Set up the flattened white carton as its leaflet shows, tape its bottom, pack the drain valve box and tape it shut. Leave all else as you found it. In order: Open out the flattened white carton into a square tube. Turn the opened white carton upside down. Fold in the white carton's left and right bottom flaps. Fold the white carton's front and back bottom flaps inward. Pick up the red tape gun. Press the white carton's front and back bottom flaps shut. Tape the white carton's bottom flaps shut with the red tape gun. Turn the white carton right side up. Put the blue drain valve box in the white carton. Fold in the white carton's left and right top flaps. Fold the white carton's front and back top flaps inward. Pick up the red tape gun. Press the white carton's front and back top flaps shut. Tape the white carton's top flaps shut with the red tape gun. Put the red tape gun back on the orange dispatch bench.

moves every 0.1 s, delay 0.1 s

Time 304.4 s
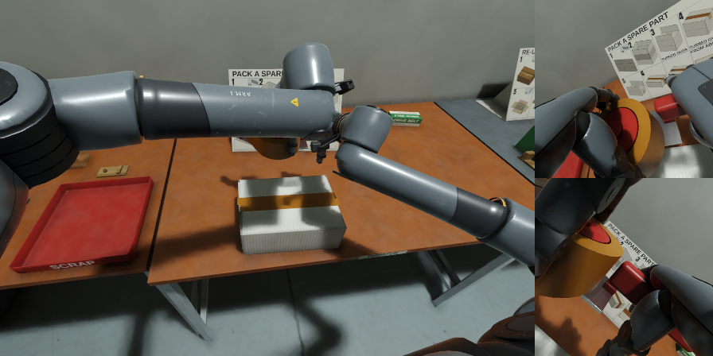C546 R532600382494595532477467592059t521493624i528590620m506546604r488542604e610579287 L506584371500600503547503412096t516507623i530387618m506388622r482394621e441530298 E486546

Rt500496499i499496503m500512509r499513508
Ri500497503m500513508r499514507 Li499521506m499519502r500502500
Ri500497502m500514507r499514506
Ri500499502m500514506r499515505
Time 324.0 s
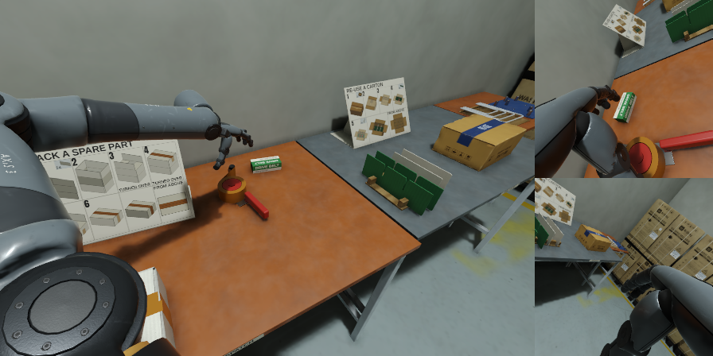C537 R657576259521595525556468576096t521486622i528599625m506603625r482603621e600573152 L471600415501600504449504414096t517531610i531376612m506374613r480375609e412532318 E537537

hold
hold
hold
hold
hold
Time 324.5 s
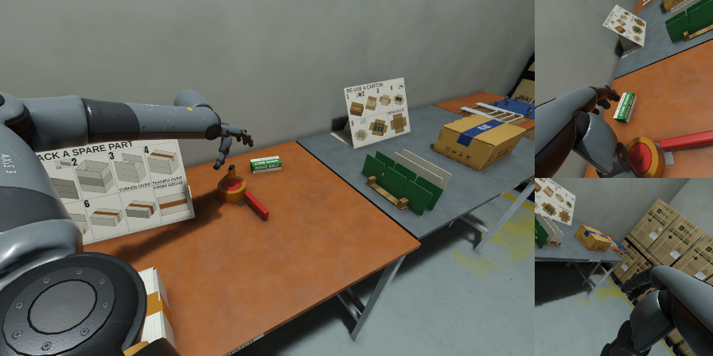C537 R657576259521595525556468576096t521486622i528599625m506603625r482603621e600573152 L471600415501600504448504414096t517531610i531376612m506374613r480375609e412532319 E537537

hold
hold
hold
hold
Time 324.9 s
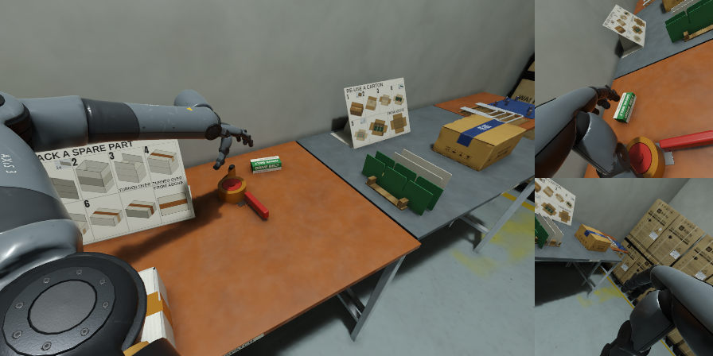C537 R657576259521595525556467576096t521486622i528599625m506603625r482603621e600573152 L471600415501600504448504414096t517531610i531376612m506374613r480375609e412532319 E537537

hold
L500500500
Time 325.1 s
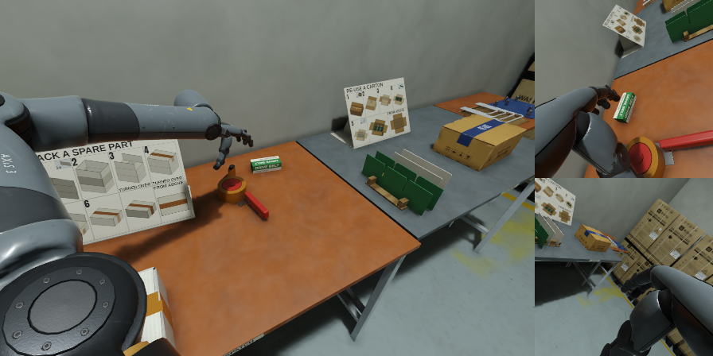C537 R657576259521595525556468576096t521486622i528599625m506603625r482603621e600573152 L471600415501600504448504414096t517531610i531376612m506374613r480375609e412532319 E537537

done
